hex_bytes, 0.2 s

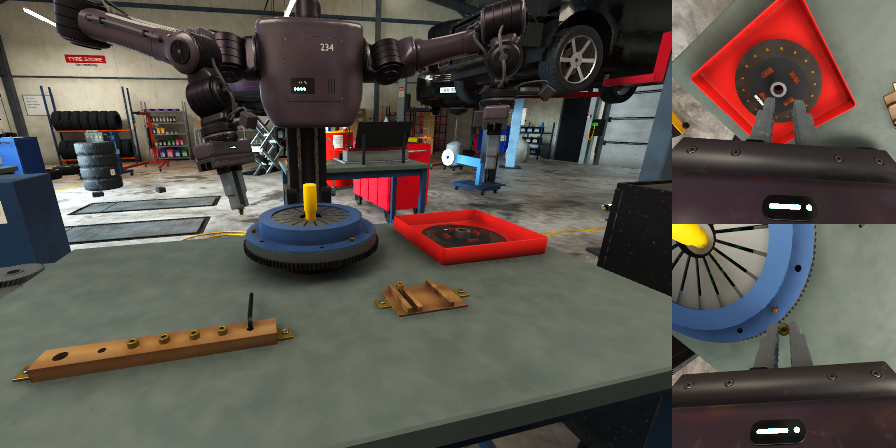R -200 150 644, 20 97 -11, -45 0 -89, 12. L 348 88 740, 0 100 0, -45 0 -89, 20. Base. Camera 1135, 0 29 96, 100 1 0

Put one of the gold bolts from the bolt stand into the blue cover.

7BB5AB7CC84A7FA69AFFC800800800800800800D16800800800
